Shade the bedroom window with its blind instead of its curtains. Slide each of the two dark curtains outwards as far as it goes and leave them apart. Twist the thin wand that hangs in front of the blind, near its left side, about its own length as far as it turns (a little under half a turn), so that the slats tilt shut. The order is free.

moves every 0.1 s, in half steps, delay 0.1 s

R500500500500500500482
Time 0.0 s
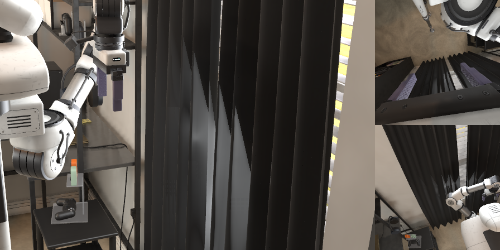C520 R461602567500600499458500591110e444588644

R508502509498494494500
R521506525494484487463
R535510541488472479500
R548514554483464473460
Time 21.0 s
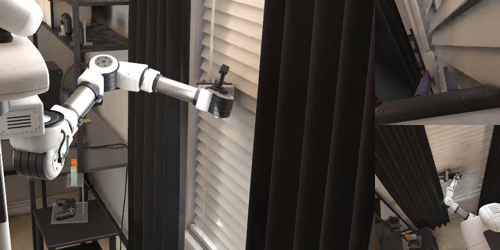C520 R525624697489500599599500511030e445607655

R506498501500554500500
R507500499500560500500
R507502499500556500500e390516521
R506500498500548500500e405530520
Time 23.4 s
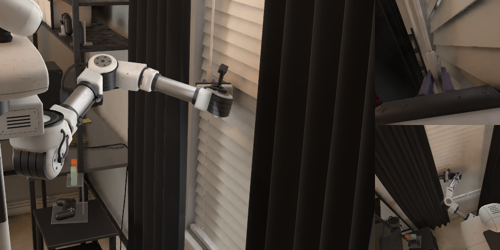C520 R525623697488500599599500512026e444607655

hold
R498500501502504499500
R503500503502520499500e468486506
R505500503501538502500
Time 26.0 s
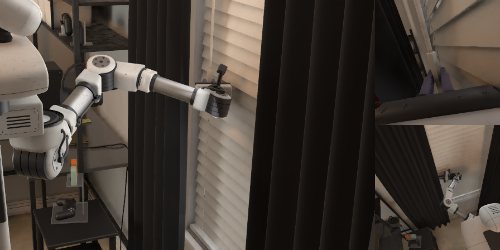C520 R524623697487499599599501513017e443608656

R509504495499488498500
Re517494489
hold
hold
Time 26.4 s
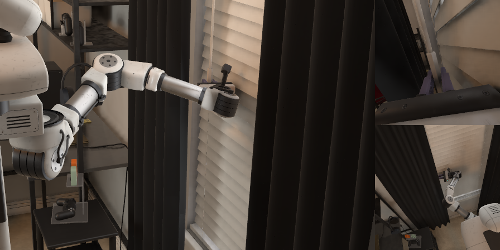C520 R524623697479499598598501521017e449605653

hold
R503502500500500500500
hold
hold
hold
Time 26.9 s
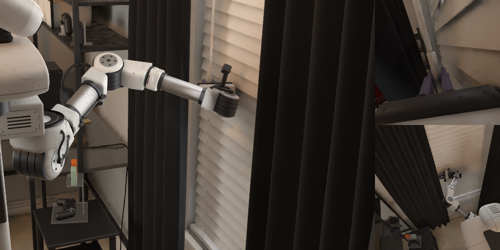C520 R524623697479499598598501521017e448605653

R500500500
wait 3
R500500500500500500517
hold
hold
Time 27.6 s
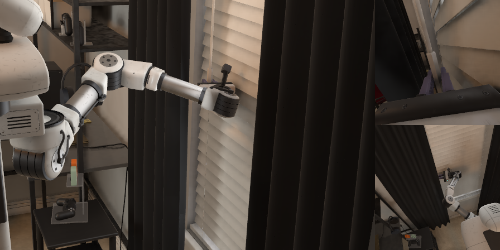C520 R524623697479499598598501521017e448605653

hold
R502500496500502500500
R507502481499512498500
R512502464499522498500
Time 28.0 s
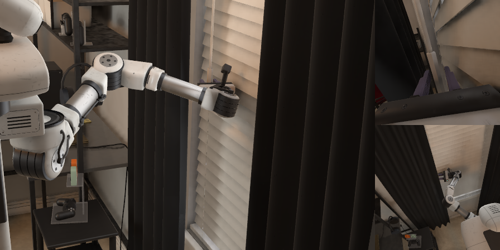C520 R524623697480499598598501520034e448605653

R512500446500532500500
R506500432500540500504
R500500419500546500500
R491500411500548500537
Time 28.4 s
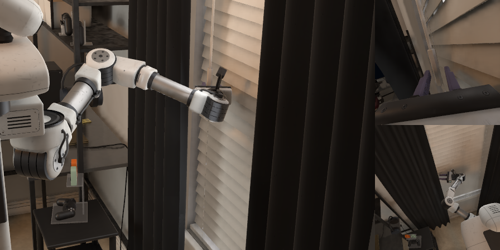C520 R526624686502500600600500498034e441601654

R471502412500544500500
R452502418500540500540e414506519
R443500425500534500540e414516519
R443500435500526500539
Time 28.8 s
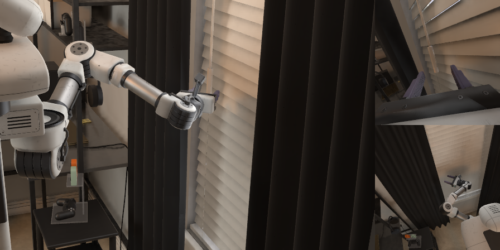C520 R520624668534500594594500466071e426598656

R455500446500514500500
R471500459500506500500
R488500479
hold
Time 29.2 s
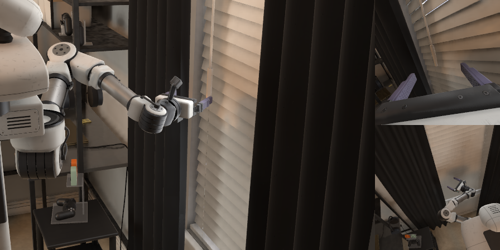C520 R511623656546500589589500454110e415599657

R498500501
hold
hold
hold
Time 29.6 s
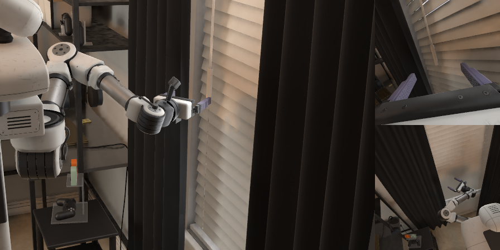C520 R510623655546500589589500454110e415599657

hold
hold
hold
hold
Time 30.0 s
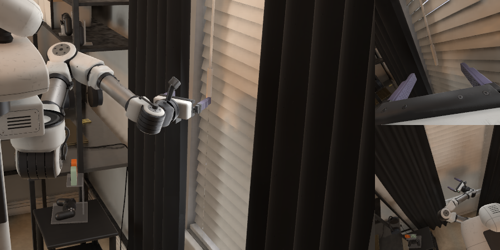C520 R510624655546500589589500454110e415599657

done
